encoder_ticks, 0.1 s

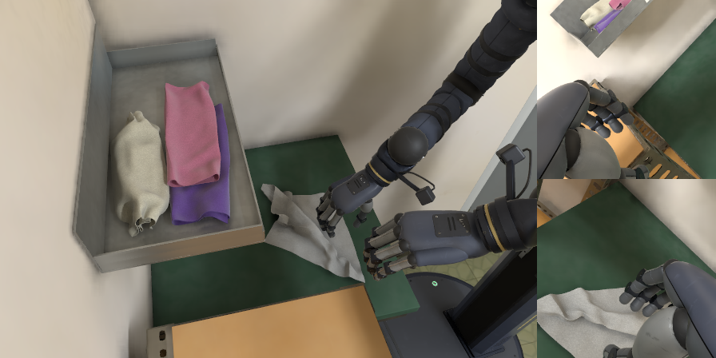R joints -6 20 -29 118 -6 -67 34, 423 -132 83, 5 3 -100, 100 6 6, 47, tips 15 16 124, 21 78 126, 4 78 125, -13 78 121, -28 80 110. L joints 79 43 -98 134 23 -71 81, 454 55 288, 22 -10 -97, -89 38 -24, 46, tips 15 -17 124, 21 -78 125, 4 -77 126, -13 -78 122, -28 -80 109. Torso joints 918. Camera 713 286 818, -18 -62 -76, -96 28 -1
1978,2278,1722,3392,1984,1282,2437,47,15,16,124,21,78,126,4,78,125,-13,78,121,-28,80,110,2949,2538,931,3578,2310,1243,2974,46,15,-17,124,21,-78,125,4,-77,126,-13,-78,122,-28,-80,109,918

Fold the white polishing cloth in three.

1968,2302,1740,3399,2004,1293,2433,49,15,15,124,21,78,126,4,78,125,-13,80,121,-28,82,110,2949,2538,931,3578,2310,1243,2974,45,15,-17,124,21,-77,125,4,-77,126,-13,-78,122,-28,-79,109,918
